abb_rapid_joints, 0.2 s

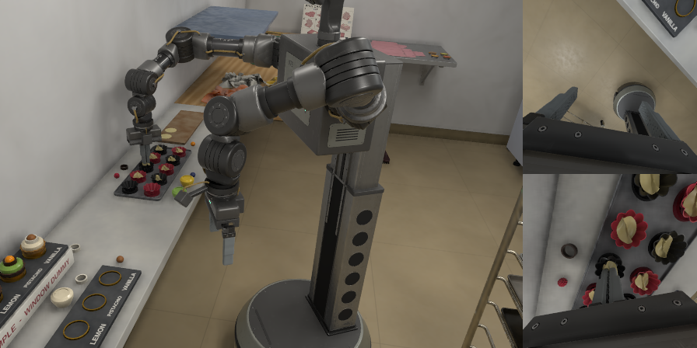R joints 91 32 -112 85 -68 3 43, 567 -288 897, 0 0 -100, -99 -17 0, 2. L joints -46 132 28 109 -57 19 140, 473 442 1045, 0 0 -100, 0 -100 0, 110. Torso joints 786. Base. Camera 673 1217 1644, -30 -83 -47, -95 31 6
T_ROB_R: MoveAbsJ [91.1,32.1,-112.4,84.6,-68.3,3.0,43.1], vmax, fine, tool0;
T_ROB_R: g_MoveTo 1.8;
T_ROB_L: MoveAbsJ [-45.6,131.7,28.4,108.9,-57.5,18.5,140.5], vmax, fine, tool0;
T_ROB_L: g_MoveTo 110.0;
Set_torso [786.3];
Set_base [0.0,0.0,0.0];

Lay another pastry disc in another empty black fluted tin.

T_ROB_R: MoveAbsJ [89.5,31.7,-112.6,83.6,-67.2,2.1,42.6], vmax, fine, tool0;
T_ROB_R: g_MoveTo 11.7;
T_ROB_L: MoveAbsJ [-45.5,131.6,28.4,109.0,-57.5,18.5,140.5], vmax, fine, tool0;
